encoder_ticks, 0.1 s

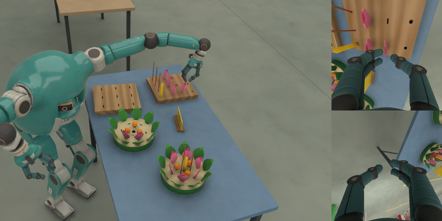R joints 35 97 27 101 111 -97 -46, 462 -402 1011, 27 30 -91, 22 90 37, 17, tips 0 -18 146, 12 16 146, -12 17 146. L joints 107 93 -86 42 -66 105 28, 456 622 886, -18 -22 -96, 57 77 -29, 16, tips 0 17 145, 12 -16 147, -12 -17 147. Torso joints 351. Base. Camera 1225 -843 2024, -40 65 -65, 81 58 8
2442,3150,2358,3195,3312,942,1520,17,0,-18,146,12,16,146,-12,17,146,3265,3103,1067,2526,1299,3241,2367,16,0,17,145,12,-16,147,-12,-17,147,351,0,0,2048

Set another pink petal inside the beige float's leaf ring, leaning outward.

2443,3151,2357,3195,3313,943,1520,17,0,-17,146,12,16,146,-12,17,146,3233,3116,1068,2569,1320,3205,2383,16,0,17,145,12,-16,146,-12,-16,146,351,0,0,2048
